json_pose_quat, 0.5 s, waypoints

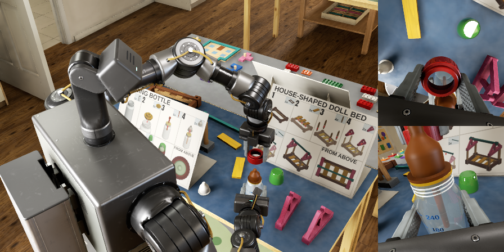R 566 21 72, 74 65 -19, 66 -75 0, 59. L 614 70 166, 0 0 -100, 42 -91 0, 57. Base. Camera -191 -753 1197, 43 66 -61, 81 -58 -6
{"right": {"position": [0.566, 0.021, 0.072], "rotation": [0.224, -0.721, -0.274, -0.595], "gripper": 0.059}, "left": {"position": [0.614, 0.070, 0.166], "rotation": [0.000, 0.977, 0.215, 0.002], "gripper": 0.057}, "base": [0.000, 0.000, 0.000]}

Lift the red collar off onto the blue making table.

{"right": {"rotation": [0.225, -0.721, -0.273, -0.596], "gripper": 0.045}, "left": {"position": [0.637, 0.093, 0.089], "rotation": [-0.001, 0.996, -0.089, 0.002], "gripper": 0.045}}
